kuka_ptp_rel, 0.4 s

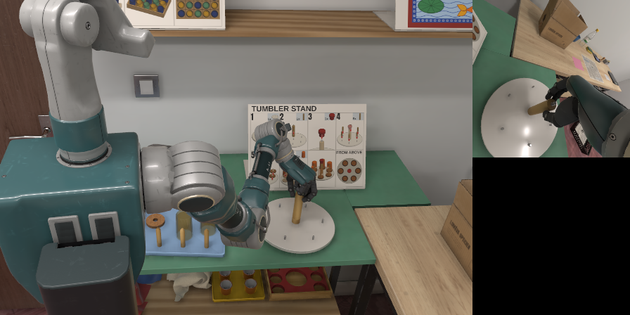R joints 25 22 20 77 -30 -111 85, 441 -529 1028, -3 1 -100, -56 -83 1, 23, tips 14 27 125, 24 65 126, 6 65 126, -10 43 56, -22 42 51. Torso joints 917. Base. Camera -535 -111 1867, 81 -18 -56, -19 -98 4

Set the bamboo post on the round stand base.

PTP_REL {A1 -15.86, A2 5.27, A3 0.89, A4 16.59, A5 20.04, A6 17.16, A7 -28.62}
GRIP(34.7)
SET_thumb({thumb_x 0.6, thumb_y -4.4, thumb_z 0.2})
SET_index({index_x -1.1, index_y 4.9, index_z -1.1})
SET_middle({middle_x 0.0, middle_y 7.2, middle_z -0.9})
SET_ring({ring_x -0.2, ring_y -2.1, ring_z 6.5})
SET_little({little_x 0.3, little_y -1.5, little_z 5.9})
